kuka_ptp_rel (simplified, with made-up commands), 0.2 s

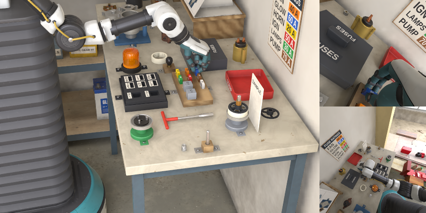R joints 30 4 74 3 -67 1, 608 -267 42, 0 0 -100, 100 -5 0, 2, tips 15 39 123, 24 55 126, 6 55 125, -10 40 59, -21 40 53. Torso joints 425. Base. Camera 144 -1679 895, 19 80 -56, 97 -24 -1

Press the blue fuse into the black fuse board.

PTP_REL {A1 0.49, A2 0.13, A3 3.08, A4 0.08, A5 -3.57, A6 0.11}
GRIP(0.4)
